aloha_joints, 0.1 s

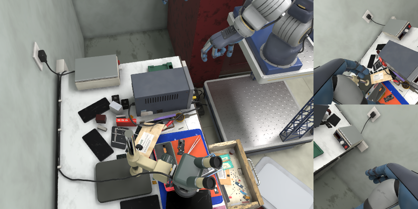R joints 13 3 5 133 32 9 -38, 610 -166 1014, 0 0 -100, 100 0 0, 81, tips 13 -10 103, 18 89 104, 3 90 105, -11 90 102. L joints 28 -2 -4 113 29 41 -53, 588 302 1141, -1 2 -100, -100 4 1, 64, tips 13 0 104, 20 -75 105, 5 -79 105, -9 -34 56. Torso joints 510. Camera 885 840 1759, -10 -53 -84, -98 18 0
[0.491, -0.036, -0.074, 1.974, 0.512, 0.720, -0.920, 0.80, 0.013, 0.000, 0.104, 0.020, -0.075, 0.105, 0.005, -0.079, 0.105, -0.009, -0.034, 0.056, 0.230, 0.058, 0.092, 2.317, 0.552, 0.149, -0.661, 1.00, 0.013, -0.010, 0.103, 0.018, 0.089, 0.104, 0.003, 0.090, 0.105, -0.011, 0.090, 0.102, 0.510]

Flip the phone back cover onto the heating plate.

[0.488, 0.028, -0.078, 1.910, 0.499, 0.777, -1.042, 0.53, 0.013, -0.013, 0.104, 0.020, -0.064, 0.105, 0.005, -0.067, 0.105, -0.009, -0.034, 0.056, 0.228, 0.058, 0.091, 2.317, 0.549, 0.149, -0.657, 1.00, 0.013, -0.010, 0.103, 0.018, 0.089, 0.104, 0.003, 0.090, 0.105, -0.011, 0.090, 0.102, 0.510]
